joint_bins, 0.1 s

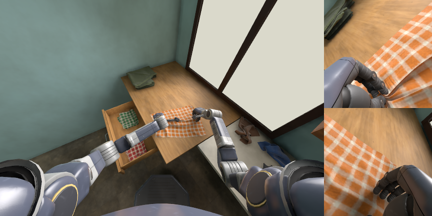R joints 38 26 -40 62 29 -46 -19, 580 -268 776, 2 0 -100, 98 19 2, 38, tips 15 21 125, 21 73 125, 4 73 126, -13 73 122, -27 75 109. L joints 5 33 -66 63 -6 -63 71, 535 7 775, 2 1 -100, -99 -14 -2, 0, tips 15 -41 122, 25 -51 125, 6 -52 124, -10 -43 56, -22 -41 51. Torso joints 653. Base. Head 0 52. Camera 107 0 1508, 62 0 -79, 0 -100 0

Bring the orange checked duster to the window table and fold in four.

128 128 128 130 127 126 129 173 128 125 128 128 130 128 128 129 128 128 130 128 128 129 128 129 128 128 130 128 127 127 0 128 128 128 128 128 128 128 128 128 128 128 128 128 128 128 128 128 128 128 128 128
